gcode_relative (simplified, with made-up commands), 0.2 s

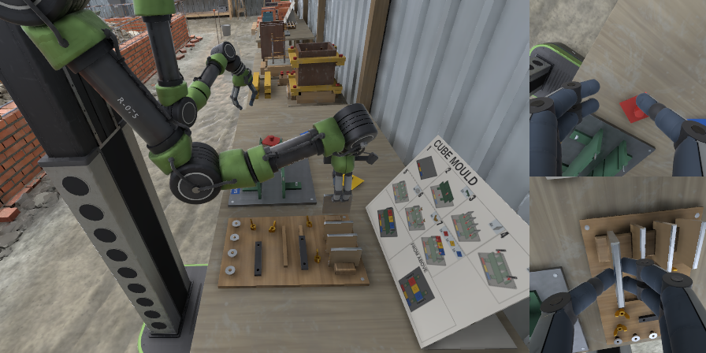R 553 -78 991, 0 -10 -99, 0 -99 10, 1, tips 0 -9 144, 12 9 146, -12 9 146. L 254 528 1013, 0 0 -100, 87 50 0, 39, tips 0 29 145, 12 -27 147, -12 -28 147. Base. Camera 390 -656 1500, -5 80 -60, 100 2 -6

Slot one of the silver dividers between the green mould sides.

T1 G91 G1 X-15.5 Y34.8 Z3.5 A-0.5 B0.0 C0.0 S0.0
T2 G91 G1 X0.1 Y-0.5 Z0.2
